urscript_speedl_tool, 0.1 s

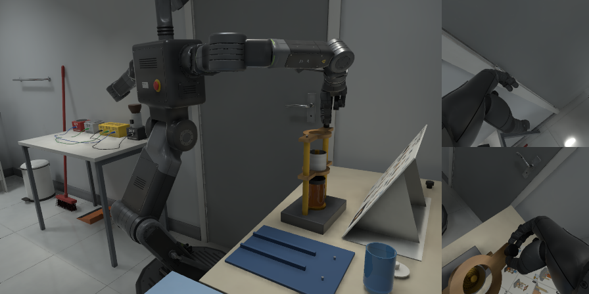R 330 194 980, 0 100 0, 28 0 96, 22, tips 15 26 125, 24 62 126, 6 63 126, -10 40 66, -22 39 60. L -230 159 1835, 0 100 0, -70 0 -72, 70, tips 15 -4 124, 24 -89 126, 6 -90 126, -10 -40 66, -22 -39 59. Base. Camera 503, -1 27 96, 100 5 0

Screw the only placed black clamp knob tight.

speedl(in_tool([-0.001, -0.001, -0.005, 0.06, -0.05, 1.50]), a=5) # right
rq_move(241) # right
set_thumb([-0.002, 0.013, -0.010]) # right
set_index([-0.001, -0.006, -0.011]) # right
set_middle([0.000, -0.012, -0.004]) # right
set_ring([0.000, 0.000, -0.010]) # right
set_little([0.000, 0.000, 0.000]) # right
speedl(in_tool([0.000, 0.000, 0.000, 0.00, 0.00, 0.00]), a=5) # left
rq_move(68) # left
set_thumb([0.000, 0.000, 0.000]) # left
set_index([0.000, 0.000, 0.000]) # left
set_middle([0.000, 0.000, 0.000]) # left
set_ring([0.000, 0.000, 0.000]) # left
set_little([0.000, 0.000, 0.000]) # left
set_base([0.000, 0.000, 0.00])
